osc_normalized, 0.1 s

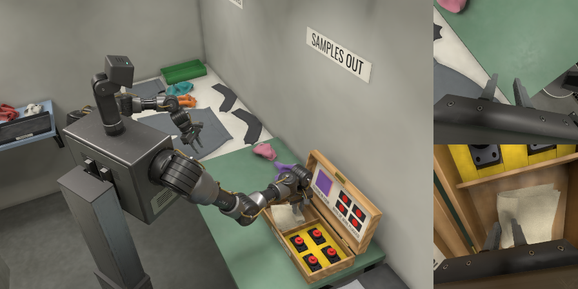R 572 -405 39, -3 2 -100, -86 51 4, 24. L 598 179 130, 16 -35 -93, -98 -16 -11, 34. Base. Camera -523 -954 1376, 59 53 -61, 61 -79 -9

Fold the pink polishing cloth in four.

[-0.003, 0.003, 0.041, -0.021, -0.033, 0.000, 0.56, 0.000, 0.000, 0.000, 0.000, 0.000, 0.000, 0.39, 0.000, 0.000, 0.000]
